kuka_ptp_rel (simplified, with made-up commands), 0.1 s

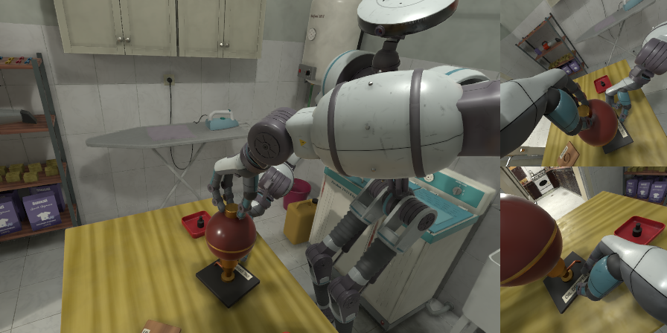R joints 42 21 -53 122 2 -75 111, 579 132 34, 19 74 -65, 86 -45 -26, 11, tips 21 35 153, 23 79 155, 9 54 93. L joints -28 122 44 120 110 -34 -16, 612 182 248, 0 0 -100, -47 88 0, 26, tips 21 -32 153, 31 -78 154, 5 -79 154. Torso joints 468. Camera 777 709 639, -31 -83 -45, -95 31 9

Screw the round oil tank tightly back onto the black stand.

R: GRIP(26.0)
L: PTP_REL {A1 -2.94, A2 0.02, A3 3.32, A4 -2.15, A5 5.07, A6 -4.10, A7 -10.27}
L: GRIP(11.6)
